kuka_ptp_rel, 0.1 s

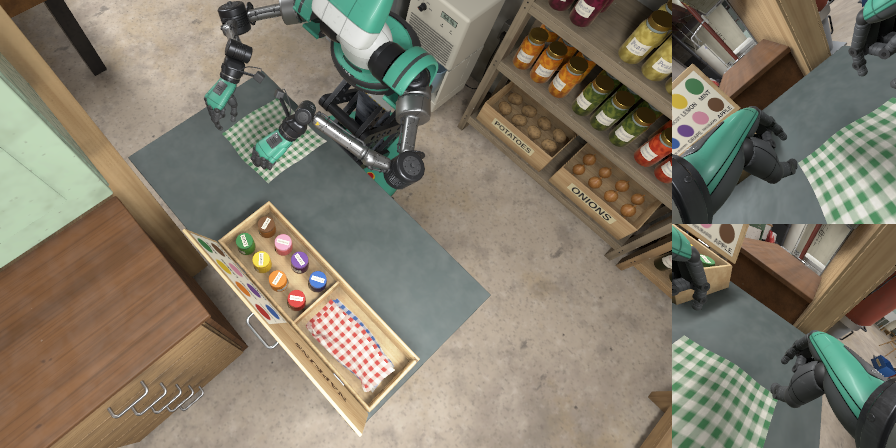R joints 87 44 -50 115 52 -85 54, 593 -101 104, 13 16 -98, 98 9 15, 21, tips 15 22 124, 15 72 125, 6 43 74, -10 40 66, -22 39 60. L joints 97 44 -62 114 54 -83 57, 589 82 102, 13 -10 -99, -98 14 -14, 21, tips 15 -22 124, 15 -72 126, 7 -44 74, -10 -40 66, -21 -39 59. Torso joints 112. Base. Camera 929 681 1264, -29 -24 -93, -73 68 5

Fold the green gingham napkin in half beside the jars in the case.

R: PTP_REL {A1 -1.39, A2 1.98, A3 0.61, A4 5.00, A5 -1.03, A6 -1.27, A7 3.50}
L: PTP_REL {A1 -0.80, A2 1.27, A3 0.32, A4 4.35, A5 -0.92, A6 -1.58, A7 3.82}
